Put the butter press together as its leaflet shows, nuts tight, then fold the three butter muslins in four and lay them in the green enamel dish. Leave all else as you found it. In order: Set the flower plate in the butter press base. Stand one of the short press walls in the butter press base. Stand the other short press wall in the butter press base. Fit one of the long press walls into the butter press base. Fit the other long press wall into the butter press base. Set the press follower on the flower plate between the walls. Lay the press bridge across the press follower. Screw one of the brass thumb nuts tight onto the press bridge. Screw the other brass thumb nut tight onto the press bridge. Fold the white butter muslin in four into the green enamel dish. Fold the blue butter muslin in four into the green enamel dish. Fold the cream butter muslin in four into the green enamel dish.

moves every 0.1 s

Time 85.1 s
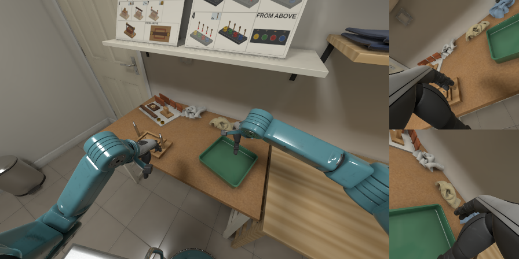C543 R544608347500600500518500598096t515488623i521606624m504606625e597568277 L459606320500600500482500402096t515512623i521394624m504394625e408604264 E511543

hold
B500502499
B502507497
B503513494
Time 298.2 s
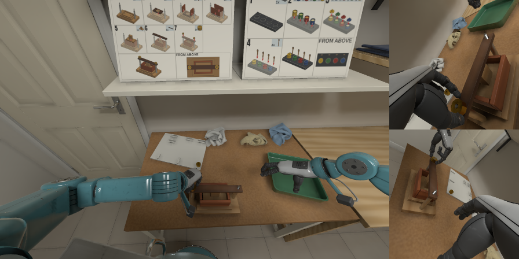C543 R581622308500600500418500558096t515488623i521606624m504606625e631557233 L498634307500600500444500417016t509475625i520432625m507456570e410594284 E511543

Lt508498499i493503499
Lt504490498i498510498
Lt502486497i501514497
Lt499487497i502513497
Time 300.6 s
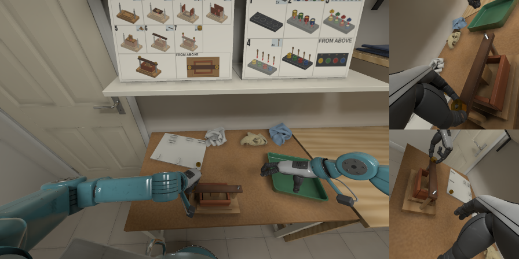C543 R581622308500600500418500558096t515488623i521606624m504606625e631557233 L498634307500600500444500417011t514472624i516436625m507456570e410594284 E511543

Lt498488497i503513496
Lt497487497i503513496
Lt497486497i504513496
Lt497485497i504514496
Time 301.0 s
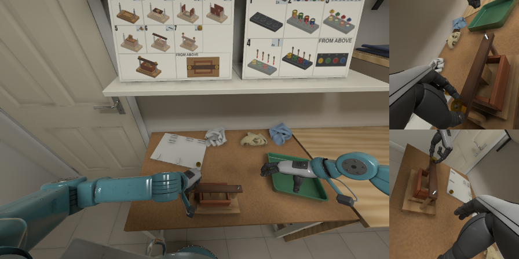C543 R581622308500600500418500558096t515488623i521606624m504606625e631557233 L498634307500600500444500417010t509472624i520437625m507456570e410594284 E511543

Lt498484497i503514496
Lt500483498i502514496
Lt501483498i501514496
Lt497496500i504502500
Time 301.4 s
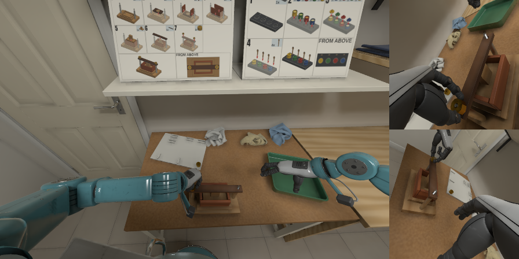C543 R581622308500600500418500558096t515488623i521606624m504606625e631557233 L498634307500600500444500417004t501468624i527442625m507456570e410594284 E511543

Lt496498500i504499501
Lt496501500i505497501
Lt499502500i503496500
Lt505505500i497494500
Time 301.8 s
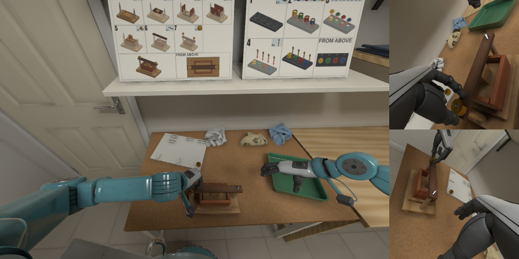C543 R581622308500600500418500558096t515488623i521606624m504606625e631557233 L498634307500600500444500417007t498469624i532439625m507456570e410594284 E511543

Lt511507500i489492500
Lt515507500i485493500
Lt512503499i488498499
Lt507496499i494505499
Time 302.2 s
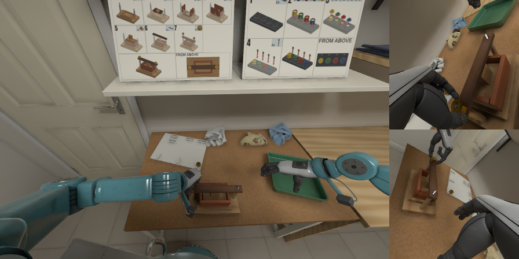C543 R581622308500600500418500558096t515488623i521606624m504606625e631557233 L498634307500600500444500417016t513475624i516432625m507456570e410594284 E511543

Lt503489498i499512498
Lt502486497i501514497
Lt499487497i502513497
Lt498487497
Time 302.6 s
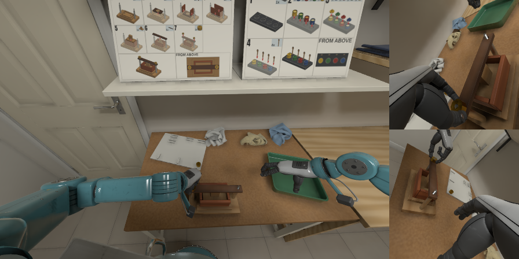C543 R581622308500600500418500558096t515488623i521606624m504606625e631557233 L498634307500600500444500417011t514473624i516436625m507456570e410594284 E511543

Lt497487497i503513496
Lt497486497i504513496
Lt497485497i505514496
Lt497484497i504514496
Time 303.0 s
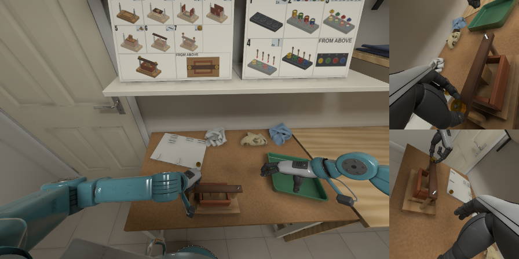C543 R581622308500600500418500558096t515488623i521606624m504606625e631557233 L498634307500600500444500417009t508471624i521438625m507456570e410594284 E511543

Lt498483498i503514497
Lt500483498i501514497
Li500513496
Lt497497500i504500500
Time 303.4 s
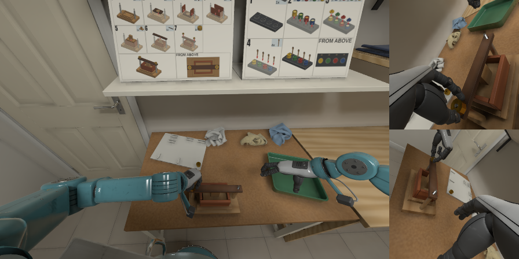C543 R581622308500600500418500558096t515488623i521606624m504606625e631557233 L498634307500600500444500417003t501467624i528443625m507456570e410594284 E511543

Lt496500500i505497500
Lt497502500i504495500
Lt501504499i499493500
Lt508507500i492492500
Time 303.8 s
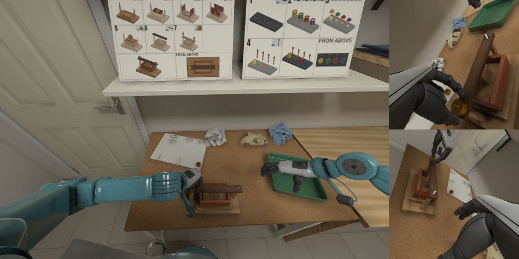C543 R581622308500600500418500558096t515488623i521606624m504606625e631557233 L498634307500600500444500417008t499470624i530437625m507456570e410594284 E511543

Lt514508500i486492500
Lt514506500i487495500
Lt509499499i492502499
Lt504491498i497509498
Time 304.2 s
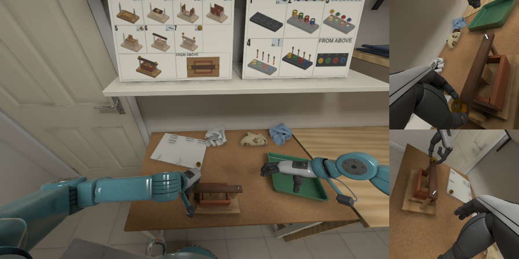C543 R581622308500600500418500558096t515488623i521606624m504606625e631557233 L498634307500600500444500417015t514475624i516433625m507456570e410594284 E511543

Lt502486497i500514497
Lt499487497i502514497
hold
Lt498488498i504513497
